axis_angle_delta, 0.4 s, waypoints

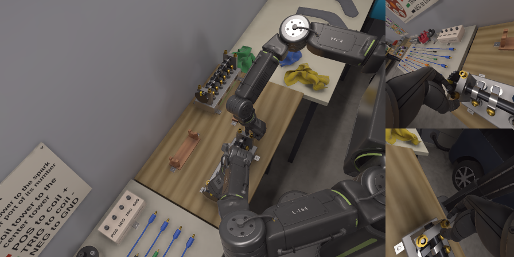R 419 -25 159, 19 7 -98, -91 -35 -21, 14, tips 12 21 105, 13 58 106, 5 37 62, -8 34 55, -18 33 50. L 439 234 159, -12 -17 -98, -55 -81 21, 14, tips 13 -21 104, 13 -57 106, 5 -36 62, -8 -34 55, -18 -33 50. Base. Camera 275 560 1108, 33 -45 -83, -88 -46 -10

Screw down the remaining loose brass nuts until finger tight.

right position: -0.1 0.1 -0.2; rotation: 0.09 -0.41 -0.91 0.1; gripper: 0.4; thumb: 0.0 0.7 0.0; index: 0.1 -0.8 0.0; middle: 0.0 0.0 0.0; ring: 0.0 0.0 0.0; little: 0.0 0.0 0.0
left position: -0.1 -0.1 -0.4; rotation: 0.39 0.70 -0.60 0.1; gripper: 0.5; thumb: 0.0 -0.6 0.0; index: 0.0 0.8 0.0; middle: 0.0 0.0 0.0; little: 0.1 0.0 0.0
base: 0.0 0.0 0.0
